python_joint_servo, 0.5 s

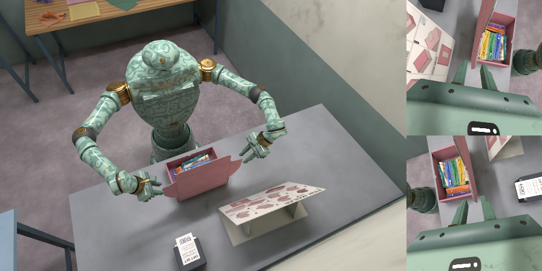R joints 114 39 -97 67 -79 96 -92, 608 -194 1061, 0 57 -82, 100 -1 0, 30. L joints 98 38 -65 64 148 -115 -22, 609 209 1062, -1 -58 -82, -100 2 0, 30. Torso joints 265. Base. Camera 1016 -169 2039, -51 21 -84, 38 93 1
right.servo_j([1.991, 0.689, -1.690, 1.167, -1.382, 1.668, -1.614])
right.gripper.move(0.030)
left.servo_j([1.702, 0.664, -1.130, 1.126, 2.578, -2.008, -0.389])
left.gripper.move(0.030)
torso.move(0.265)
base.move(0.000, 0.000, 0.000)

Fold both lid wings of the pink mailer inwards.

right.servo_j([1.929, 0.674, -1.675, 1.220, -1.382, 1.568, -1.539])
right.gripper.move(0.024)
left.servo_j([1.629, 0.653, -1.120, 1.190, 2.490, -1.911, -0.409])
left.gripper.move(0.024)
